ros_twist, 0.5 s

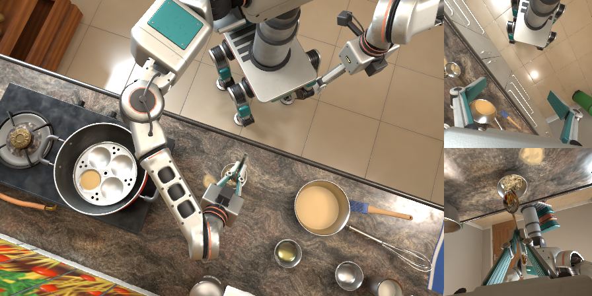R 503 -409 172, -48 62 -62, -78 -62 -1, 8. L 414 -65 290, 0 0 -100, 0 100 0, 144. Camera 588 -495 1068, -18 7 -98, 43 90 -1

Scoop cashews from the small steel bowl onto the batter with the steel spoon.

right_twist: {linear: {x: -0.012, y: 0.012, z: -0.011}, angular: {x: 0.10, y: 0.08, z: -0.04}}
right_gripper: {position: 0.006}
left_twist: {linear: {x: 0.000, y: 0.000, z: 0.000}, angular: {x: 0.00, y: 0.00, z: 0.00}}
left_gripper: {position: 0.144}
